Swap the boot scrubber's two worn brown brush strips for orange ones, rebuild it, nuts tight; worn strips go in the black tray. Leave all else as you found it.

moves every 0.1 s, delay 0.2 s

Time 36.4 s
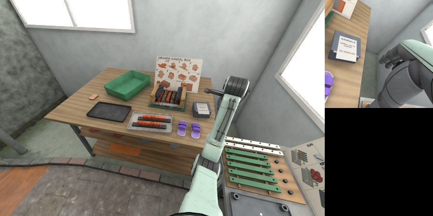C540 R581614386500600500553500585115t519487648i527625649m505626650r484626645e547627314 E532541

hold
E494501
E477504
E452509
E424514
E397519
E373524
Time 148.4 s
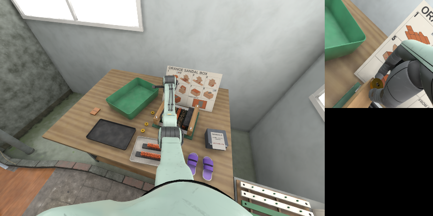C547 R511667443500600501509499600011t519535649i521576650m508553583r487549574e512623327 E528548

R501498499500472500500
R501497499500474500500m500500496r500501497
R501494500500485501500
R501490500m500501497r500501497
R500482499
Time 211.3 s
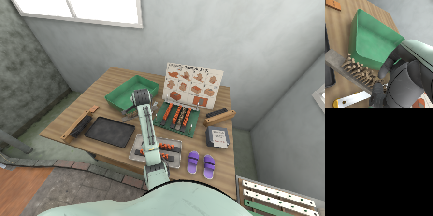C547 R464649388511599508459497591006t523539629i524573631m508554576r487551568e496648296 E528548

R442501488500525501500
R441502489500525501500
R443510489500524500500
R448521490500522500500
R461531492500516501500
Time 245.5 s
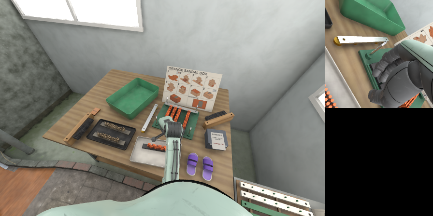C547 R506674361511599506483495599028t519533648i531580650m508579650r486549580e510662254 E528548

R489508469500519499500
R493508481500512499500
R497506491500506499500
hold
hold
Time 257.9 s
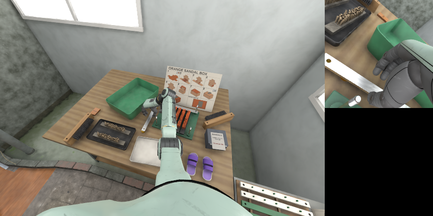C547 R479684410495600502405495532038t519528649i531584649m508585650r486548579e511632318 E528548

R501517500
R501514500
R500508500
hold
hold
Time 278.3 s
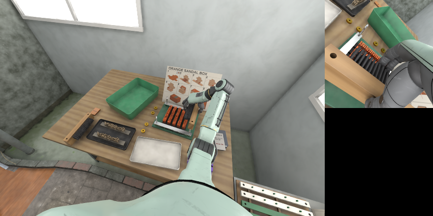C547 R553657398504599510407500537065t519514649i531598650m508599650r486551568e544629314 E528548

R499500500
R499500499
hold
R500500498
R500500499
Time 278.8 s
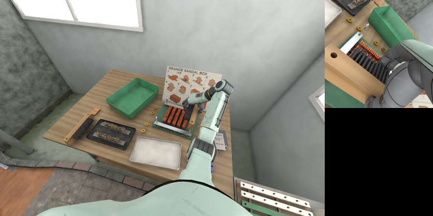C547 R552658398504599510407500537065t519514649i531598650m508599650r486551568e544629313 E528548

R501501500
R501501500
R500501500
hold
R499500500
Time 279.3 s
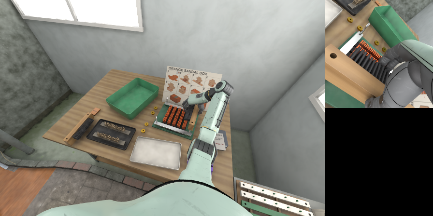C547 R553659398504599510407500537065t519514649i531598650m508599650r486551568e544629313 E528548

hold
hold
R500503500
R500508500
R500510499
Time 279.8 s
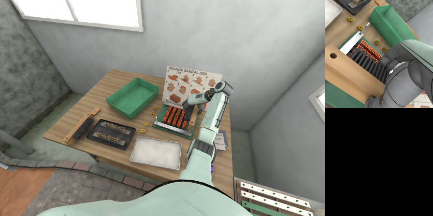C547 R553660398504599510407500537065t519514649i531598650m508599650r486551568e544629313 E528548

R500508499
R500504499
hold
hold
hold
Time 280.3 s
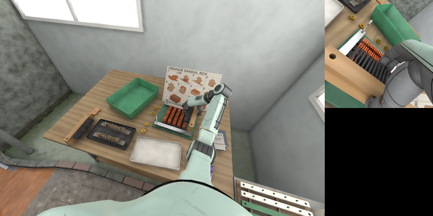C547 R553664398504599510407500537065t519514649i531598650m508599650r486551568e543630312 E528548

R500497501
R499495501
R499497501
hold
R500499500
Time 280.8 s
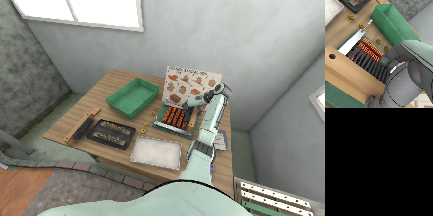C547 R553663398504599510407500537065t519514649i531598650m508598650r486551568e543630312 E528548

R501499501
R501499500
R501499499
hold
R500500499
hold
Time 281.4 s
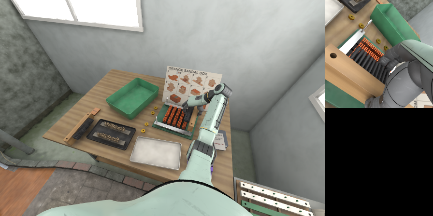C547 R553663398504599510407500537065t519514649i531598650m508598650r486551568e543630312 E528548

R499499499
R499500500
hold
R500500500
hold
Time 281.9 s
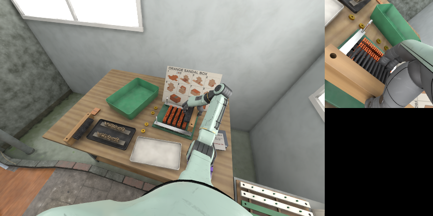C547 R553664398504599510407500537065t519514649i531598650m508598650r486551568e543630312 E528548

hold
R500508500
R500517500
R499522499
R500522499
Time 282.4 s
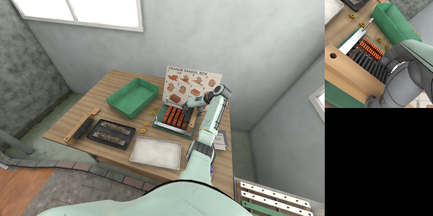C547 R553667398504599510407500537065t519514649i531598650m508598650r486551568e543631312 E528548

R500518499
R500511499
R499504499
R500500500
R500499500
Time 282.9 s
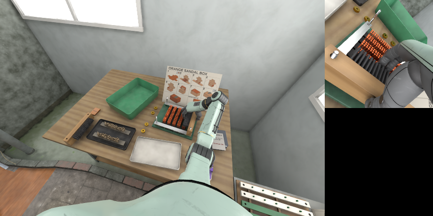C547 R553676397504599510407500537065t519514649i531598650m508599650r486551568e542633310 E528548

hold
R500500500t502521497i500490499m500490498
Rt500507500i500497500m500497500
Rt500499500i500501500m500501500
hold
Ri500501500m500501500
Rt500499500i500501500m500501500
Rt500498500i500503500m500503500
Rt500493500i500507500m500507500r500499503
Rt501490500i500509500m500509500r500498507
Ri500508500m500508500r500497508
Rr500498508
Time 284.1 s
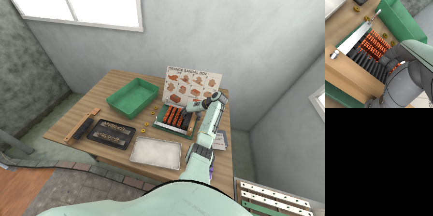C547 R553676398504599510407500537074t519510649i531603650m508603650r486551568e542633310 E528548

Rt500499500r500499505
Rr500500503
Rr500500502
hold
hold
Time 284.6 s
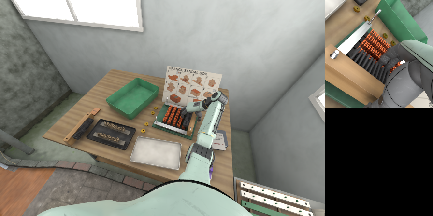C547 R553677398504599510407500537090t519502649i531611650m508611650r486548579e542633310 E528548

R500497500
R500487500
R499474500
R494461499
R485455499
R468465498
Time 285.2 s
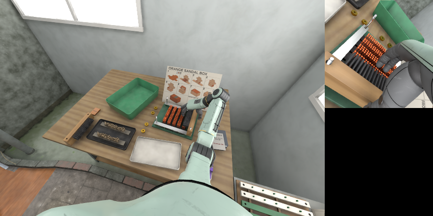C547 R552668398504599510407500537090t519502649i531611650m508611650r486548580e542632311 E528548

R451480497499499500500
R442494496
R439503496
R439507495500499501500
R440506495
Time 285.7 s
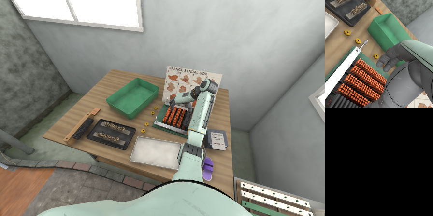C547 R529656396505599510407501536090t519502649i531611650m508611650r486548580e534635312 E528548

R441506495500499501500
R440506495
R440506495500499501500
R440505496500498501500
R440506495
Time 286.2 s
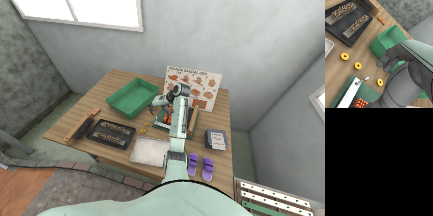C547 R496659393504599510406500535090t519502649i531611650m508611650r486548580e517642307 E528548

R440506495
R440506495
R440505495500499500500
R440505496
R440506496500499501500
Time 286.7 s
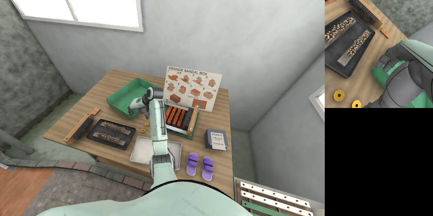C547 R459663390504599509406501533090t519502649i531611650m508611650r486548580e500644304 E528548

R440506495
R440505495501499501500
R440505495
R441505496501499501500
R441505496
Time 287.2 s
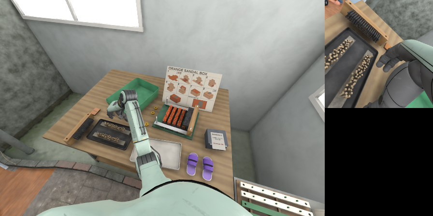C547 R428666387504599509405501532090t519502649i531611650m508611650r486548580e488642304 E528548

R440506496500499501500
R440506496500499501500
R440505496501499501500
R440505496501499501500
R441504496
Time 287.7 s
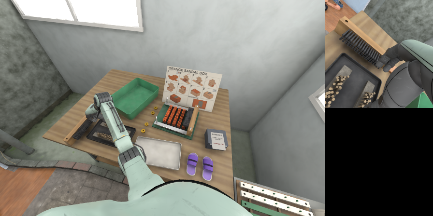C547 R392669384504600509405501530090t519502649i531611650m508611650r486548580e468631306 E528548

R449504497501499501500
R456503497
R465504498
R477508500
R489510500
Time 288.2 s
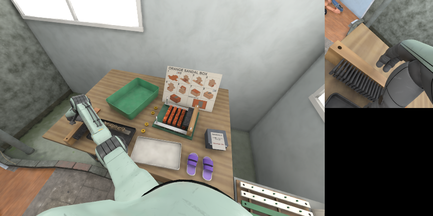C547 R366672382504600509404501528090t519502649i531611650m508611650r486548580e454618309 E528548

R497506501
hold
hold
hold
hold
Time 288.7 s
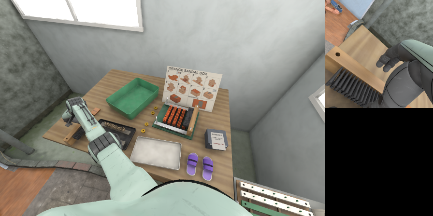C547 R361675381503599510404500529090t519502649i531611650m508611650r486548580e449612310 E528548

R501507501500499500500
R502515501
R502518500
R501519499
R500516500
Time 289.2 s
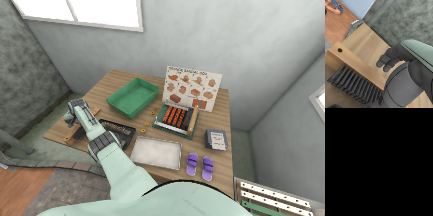C547 R362679382503599510404500528090t519502649i531611650m508611650r486548580e449612310 E528548

R500512500
R500506500
hold
hold
Rt500502500i500499500m500498500
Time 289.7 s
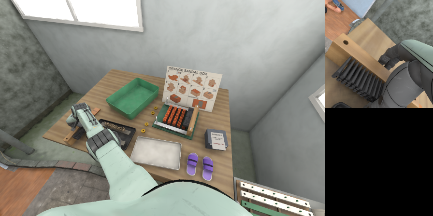C547 R362686382503599510404500528090t519502649i531611650m508611650r486548580e448609312 E528548

Rt500505500i500495500m500495500
hold
Rt500505500i500495500m500495500
Rt500505500i500495500m500495500
Ri500495500m500495500
Rt500504500i500495500m500495500
Rt500504500i500495500m500495500
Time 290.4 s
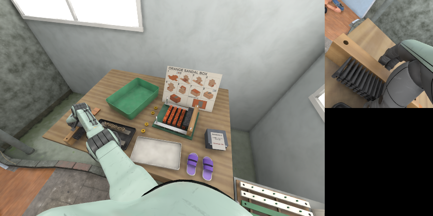C547 R362686382503599510404500528078t519508649i531605650m508605650r486548580e448609311 E528548

Rt500504500i500495500m500495500
Rt500504500i500499500m500499500
R501500500t500505500i500498500m500498499
Rt501515499i499493499m500493498r500500497
Rt501524497i499488499m500488497r500500496
Rt502525497i499487499m500487498
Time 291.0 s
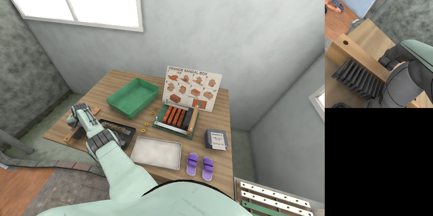C547 R362686382503599510404500528068t519512649i531599650m508600650r486548580e448609311 E528548

Rt502527496i499486499m500486498r500500496
hold
Rr500500497
Rr500501497
hold
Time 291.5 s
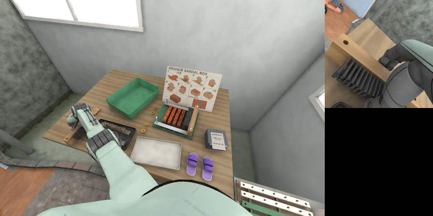C547 R362686382503599510404500528065t520514649i531598650m508598650r486548574e448609311 E528548

R500498500t501526496r500501497
R500487500
R500474500r500501497
R504461502
R510454502
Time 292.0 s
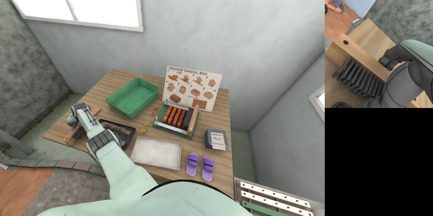C547 R362684381503600509404500528065t520514649i531598650m508598650r486549570e449611311 E528548

R521455505r500502499
R534463508
R545474511
R553485513500501500500
R558493514
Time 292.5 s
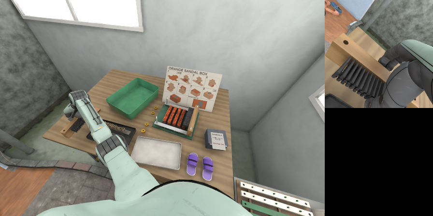C547 R373661384503599510404500528065t520514649i531598650m508598650r486552567e458621310 E528548

R560496515499501499500
R560497515
R559497515499501499500
R559497514
R559497514500501499500
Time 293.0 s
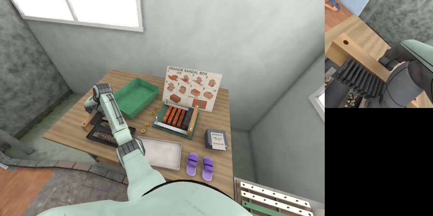C547 R405658392503599510404500530065t520514649i531598650m508598650r486552567e475630312 E528548

R560497515500501499500
R560497515499501499500
R559497515
R558497514500501500500
R558497514500502500500
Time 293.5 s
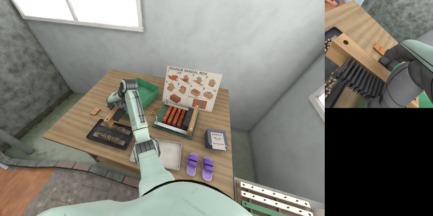C547 R434657400504599510405500531065t520514649i531598650m508598650r486552567e487633314 E528548

R559496514
R559496514500501499500
R558497514
R557497514499501499500
R558496514
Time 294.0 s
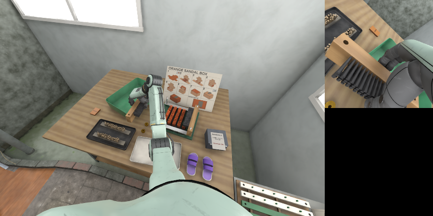C547 R470656409504599510406501533065t520514649i531598650m508598650r486552567e506631319 E528548

R557496514500501499500
R555497513
R545499510500501500500
R528503506
R512505502
